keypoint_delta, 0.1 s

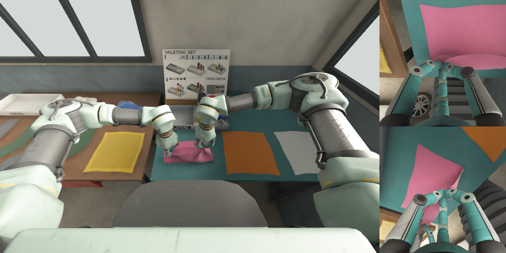R 68 544 333, 0 100 -1, 3 -1 -100, 0, tips 0 -4 147, 5 3 144, -10 7 147. L -98 556 306, 0 100 0, 85 0 52, 2, tips 0 7 147, 11 -6 147, -6 -4 146. Base. Head 0 50. Camera 650, 0 77 64, 100 0 0

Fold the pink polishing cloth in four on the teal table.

R498513524499500529500501476t500524483i476486480m529481476 L498511521523501515477501486t500475483i468518475m529516475 B500500500 E500500
